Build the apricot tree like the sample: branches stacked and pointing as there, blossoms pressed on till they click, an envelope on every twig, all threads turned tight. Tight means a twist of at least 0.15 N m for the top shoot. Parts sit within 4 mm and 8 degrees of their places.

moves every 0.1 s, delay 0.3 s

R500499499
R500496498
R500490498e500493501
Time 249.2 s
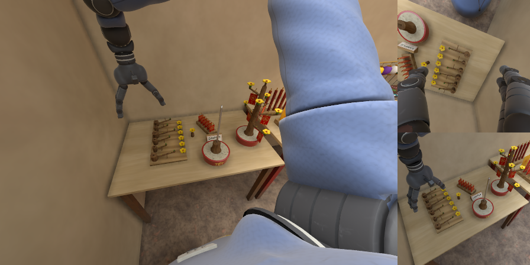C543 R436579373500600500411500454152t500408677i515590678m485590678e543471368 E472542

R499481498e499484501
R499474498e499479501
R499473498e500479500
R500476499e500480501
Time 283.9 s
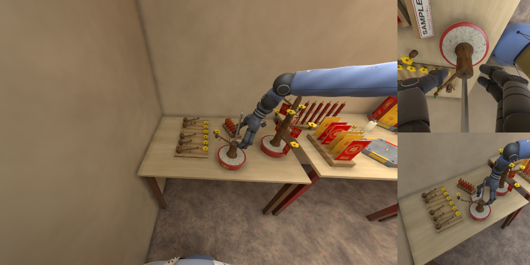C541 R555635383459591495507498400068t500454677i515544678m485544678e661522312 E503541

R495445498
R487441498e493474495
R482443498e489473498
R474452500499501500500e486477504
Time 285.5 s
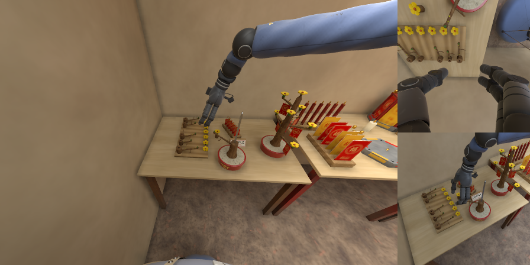C541 R499602390462592503487498401069t500454677i515545678m485545678e625501335 E503541

R465542505502511501500e471527525
R473552505502512501500e477533523
R479557505502512501500e479537522
R481560505502513501500e480541521
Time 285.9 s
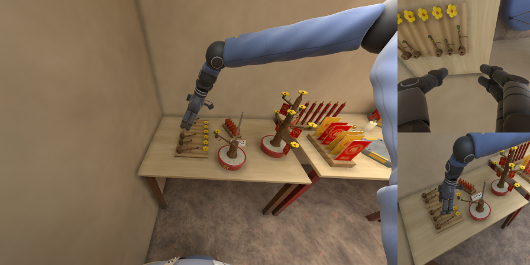C541 R480615393463593508475498403069t500454677i515545678m485545678e609507347 E503541

R482561505502513501500e479543520
R482561504502513501500e477545519
R482561504502513501500e477546517
R486549503502510501500e483538512
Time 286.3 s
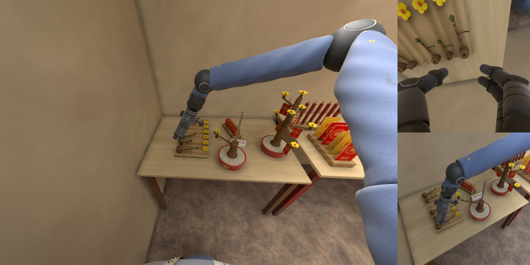C541 R471640396465592516458499409069t500454677i515545678m485545678e599522356 E503541

R493524502
R499504500501502500500
R501499499
hold
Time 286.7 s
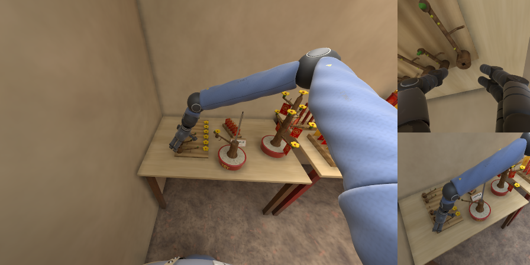C541 R466659397466592522446500416069t500454677i515545678m485545678e592535361 E503541

R500504500t500508500i500492500m500492500
R500511500501500500500t500512500i500488500m500488500
R501516500t500512500i500488500m500488500
R501517500t500512500i500488500m500488500
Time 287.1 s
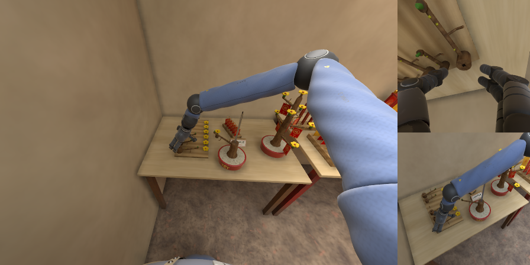C541 R466660398467592522445501416066t500455677i515543678m485543678e591536361 E503541

R500517499t500501500i500499500m500498500
R499516499t500506499i500495499m500495499
R499511499t500505500i500495500m500494500
R499505499t500505500i500495500m500495500
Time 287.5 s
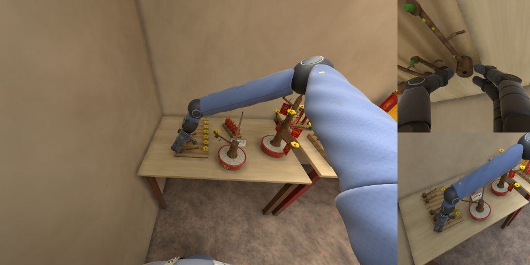C541 R466667398467591523445501416039t500469677i515530678m485530678e591542362 E503541

Rt500500501i500501500m500499500
Rt500506498i500497499m500496498
R500500499500500499500t500512496i500492498m500491497
Rt500515495i500489497m500489497
Rm500489497
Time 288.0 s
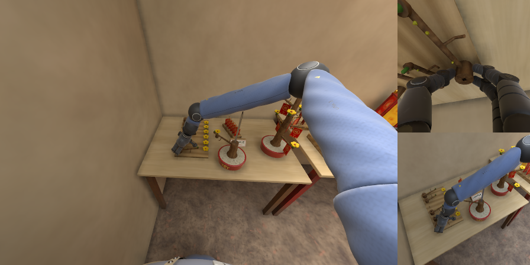C541 R466670398466591523445501416035t500470677i515528678m485528678e591544362 E503541

Rt500514495i500489497m500488497
Rt500510497i500493498m500491498
R499491500e498494500
R500476500e501483498
R505462499499502498500e503474496
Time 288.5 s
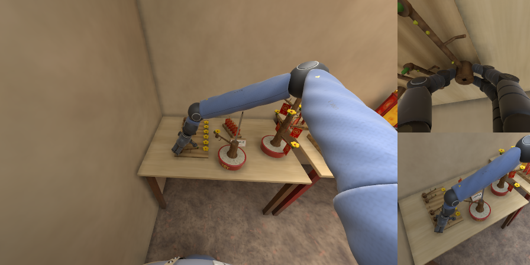C541 R466670398467592523445501416032t500472676i515527678m485528678e591544362 E503541

R512457498497503496500e505468494
R521455498495504494500t500511496i500492498m500490497e505464492
R530454497493506491500t500513496i500491498m500488497e505460490
R537452495493508490500t500514495i500490497e508460488
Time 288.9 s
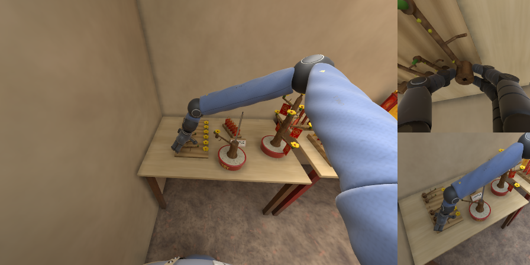C541 R468660398469592523444501417033t500472676i515527678m485528678e592534360 E503541

R540451494494508492500m500487496e514462485
R541451492495508494500e522465482
R541452489497509496500e529469479
R542452488498509498500e535471475
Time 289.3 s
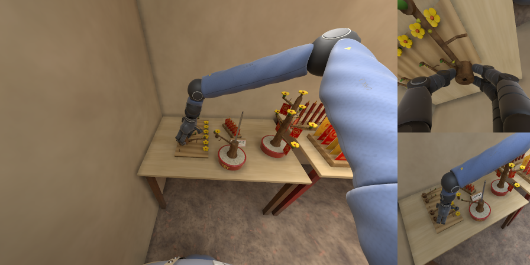C541 R482641396481597517437501423032t500473676i515526678m485528678e597517355 E503541

R542452488499509499500
R542451487499509499500
R541451487499508499500
R541453488500508499500e536477467
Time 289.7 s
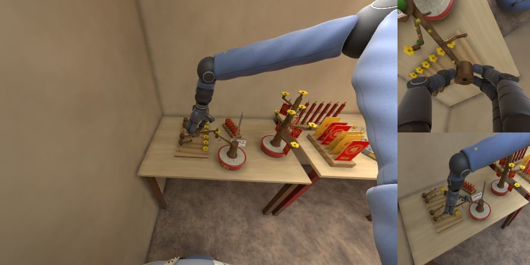C541 R500622392486598516428501431032t500473676i515526678m485528678e612504344 E503541

R541453488500509500500e536478465
R543452489501509501500e539483462
R545454491504509501500e542488459
R546456494506509503500e546494455
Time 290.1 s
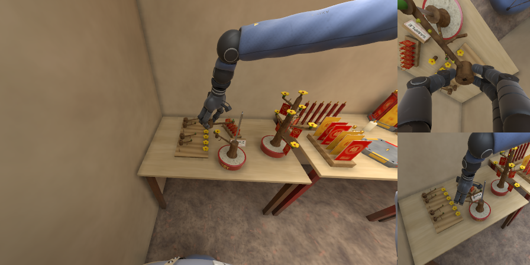C541 R517602387488598518420501441032t500473676i515526678m485528678e627494330 E503541

R546457496509509504500e549501453
R542464497509508505500e546507456
R537473498508506504500e540510461
R525484499506504503500
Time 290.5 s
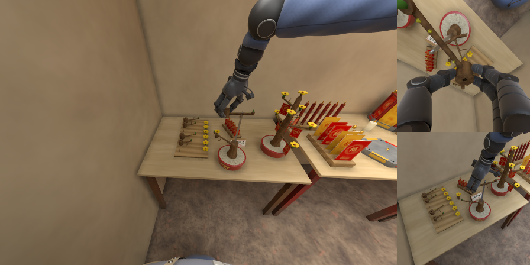C541 R536583385486596526412501452032t500473676i515526678m485528678e646491312 E503541

R510493499
hold
hold
hold
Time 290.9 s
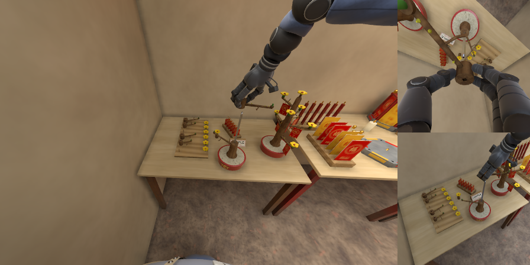C541 R550574385483591538409500459032t500473676i515526678m485528678e657494300 E503541

R501503494498500500500
R503508491496500500500
R502510492496499500500
R501509495
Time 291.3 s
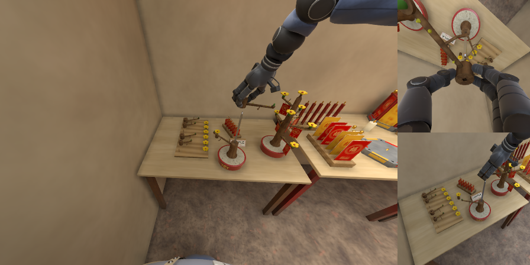C541 R550574384483591537409500459032t500473676i515526678m485528678e658494300 E503541

R499508497
R499507498
R499504499
Rt500509498i500494499m500491498
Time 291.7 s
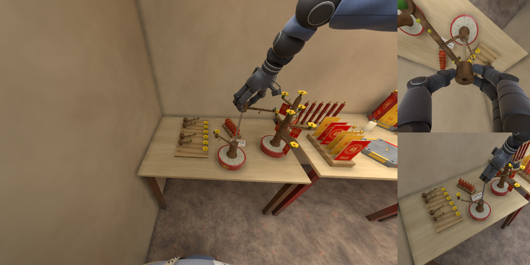C541 R551579382483593533409498458032t500473676i515526678m485528678e659497300 E503541

hold
hold
R498500499t500510497i500494498
R498502499
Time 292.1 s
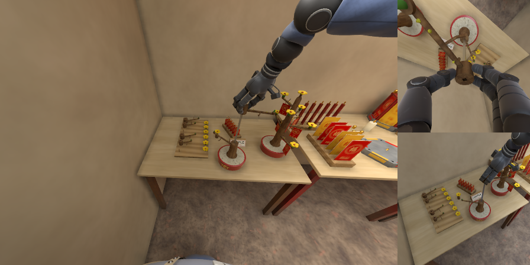C541 R551581382483593533409498458033t500472676i515526678m485528678e659497301 E503541

R499504499
R499504499
R499504499
R499504499e501502499
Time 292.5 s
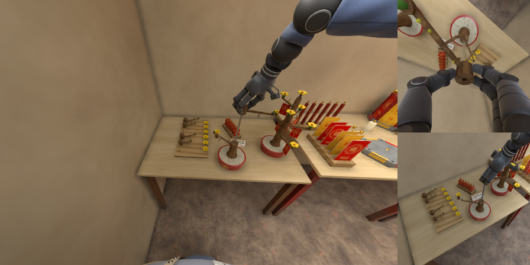C541 R551582382483593533409498458033t500472677i515526678m485528678e659498301 E503541

R499505499
R498504499
hold
R499500499
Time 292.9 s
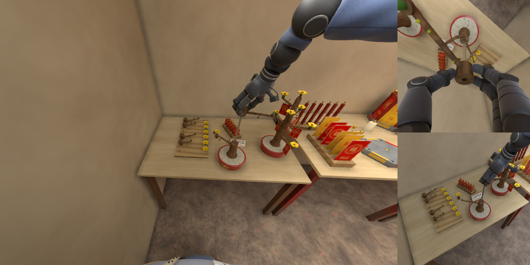C541 R551584382483593533409498458033t500472676i515526678m485528678e659498301 E503541

hold
hold
R499520499
R499542499e505524510
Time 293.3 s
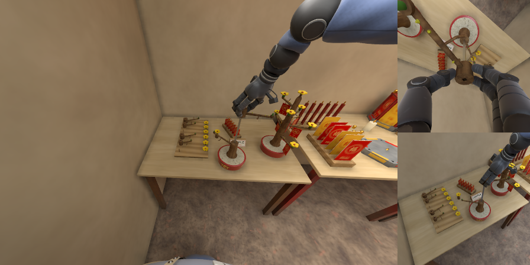C541 R551585382483593533409498458033t500472676i515526678m485528678e659499302 E503541

R499554499t500511496m500490497e504527512
R499552499t500512496i500492498m500489497e504527511
R499552498500499500500t500511496i500493498m500490497e505529511
R499551498t500510497i500494498m500491497e505530511
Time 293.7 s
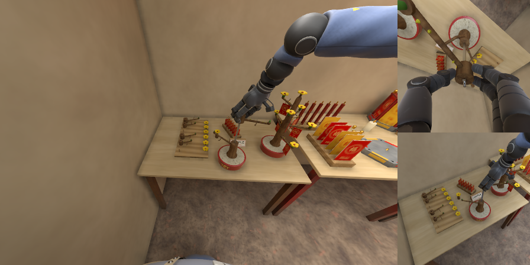C541 R551600382483593533409498458032t500472676i515526678m485528678e660505306 E503541

R499547499i500493498m500490497e505528509
R500542499t500512496i500492498m500489497e503526508
R500532498t500514496i500491498m500488497e503521505
R499521498t500512496i500492498m500489497e503515503
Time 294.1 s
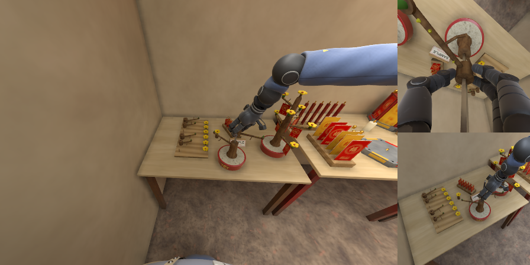C541 R551622382483593532410498457032t500472676i515526678m485528678e660516311 E503541

R499510499t500513496i500491498m500488497
Rt500512497i500492498m500489497
Rt500509497i500494498m500490497
R499499499
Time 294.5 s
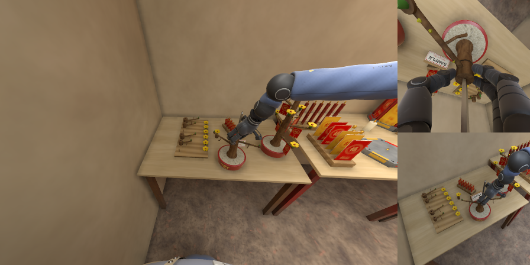C541 R551633382483593532410498457032t500473676i515526678m485528678e660522313 E503541

Rt500507498i500495499m500493498
Rt500503500i500498500m500498500
R499498499t500499500i500501500m500501500
Rt500498500i500502500m500502500
Rt500497500i500503500m500503500
Rt500496500i500504500m500504500
Rt500493500i500507500m500506500
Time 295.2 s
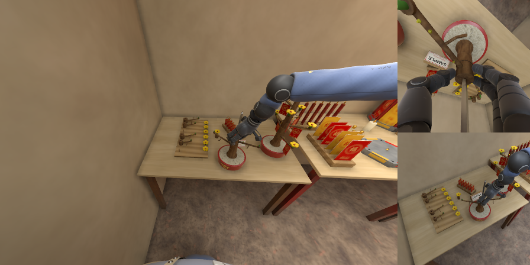C541 R551632382483593533410498457036t500470677i515528678m485530678e661522313 E503541

Rm500504500
hold
R500494497t500494500i500506500m500505500
R502484493t500492500i500508500m500508500
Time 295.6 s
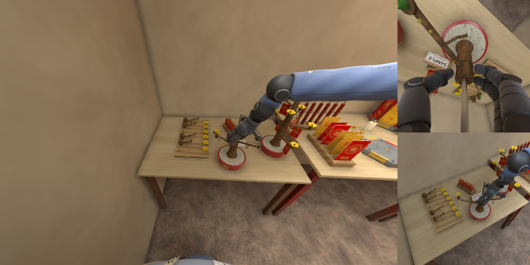C541 R551632382483593532410498457048t500464677i515534678m485535678e661522313 E503541

R504476488
R506473483500499500500
R505471484500498500500e511489480
R502469491500497500500e506486484
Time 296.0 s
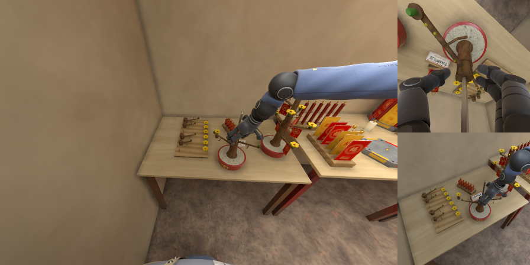C541 R552627379483593533410498457062t500457677i515541678m485542678e662520310 E503541

R495464503500495499500
R488458517499493499500
R483455528499492499500
R481456533499492499500e481478512
